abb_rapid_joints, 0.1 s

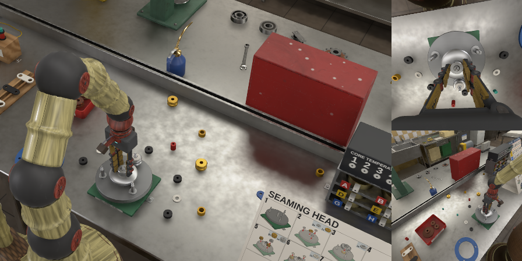R joints -25 -3 36 115 1 32 17, 398 174 103, 0 1 -100, -13 99 1, 34. Torso joints 268. Base. Camera -287 -689 1467, 52 44 -73, 68 -73 5
MoveAbsJ [-25.0,-2.7,35.6,114.6,0.6,32.2,16.7], vmax, fine, tool0;
g_MoveTo 34.4;
Set_torso [268.5];
Set_base [0.0,0.0,0.0];

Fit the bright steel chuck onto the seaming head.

MoveAbsJ [-25.1,-2.6,35.7,114.6,0.6,32.2,16.9], vmax, fine, tool0;
g_MoveTo 45.5;
Set_base [0.2,0.0,0.0];
